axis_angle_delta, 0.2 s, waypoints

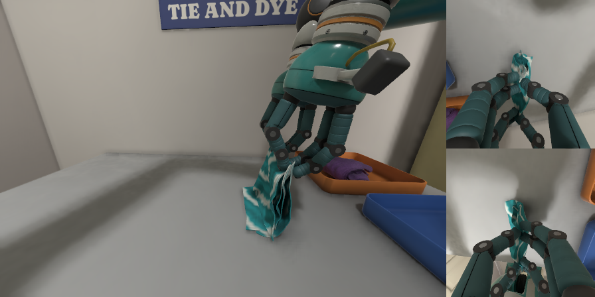R 500 -75 120, -9 21 -97, -3 -98 -20, 0, tips 0 -7 145, 12 6 146, -12 5 147. L 411 -69 122, 9 20 -98, 2 98 20, 0, tips 0 8 145, 12 -10 147, -12 -7 147. Base. Head 6 17. Camera 195 10 207, 95 10 -29, 10 -99 0

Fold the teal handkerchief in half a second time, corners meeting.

right position: 0.3 1.2 0.5; rotation: -0.99 -0.12 0.00 2.2; thumb: 0.0 1.5 -0.8; index: 0.0 -1.1 -0.5; middle: 0.0 -1.3 -0.6
left position: 0.3 1.2 0.5; rotation: -0.99 0.13 -0.02 2.1; thumb: 0.0 -1.6 -0.8; index: 0.0 1.2 -0.5; middle: 0.0 1.4 -0.6
base: 0.0 0.0 0.0
